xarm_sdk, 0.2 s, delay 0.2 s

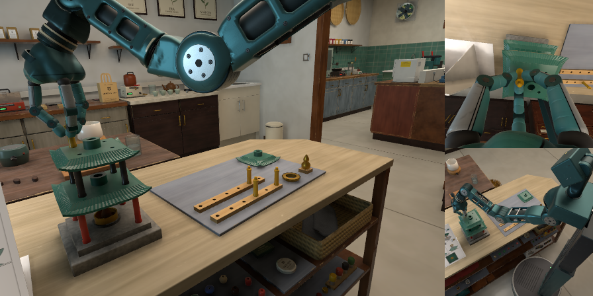R 657 84 248, 0 0 -100, -79 -62 0, 9, tips 0 -12 152, 13 7 152, -10 6 152. Base. Camera 164 429 360, 40 -87 -30, -91 -40 -4
arm.set_servo_cartesian([657.3, 84.4, 248.4, 179.9, -0.1, -51.9])
arm.set_gripper_position(51)
arm.move_thumb(0.0, -12.2, 151.9)
arm.move_index(12.5, 7.2, 151.7)
arm.move_middle(-10.0, 5.8, 151.9)
base.move(0.0, 0.0, 0.0)

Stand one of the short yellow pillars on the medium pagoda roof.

arm.set_servo_cartesian([657.0, 84.5, 247.1, 180.0, -0.1, -51.9])
arm.set_gripper_position(41)
arm.move_thumb(0.0, -12.7, 152.4)
arm.move_middle(-10.0, 5.8, 152.0)
base.move(-0.2, 0.0, 0.0)
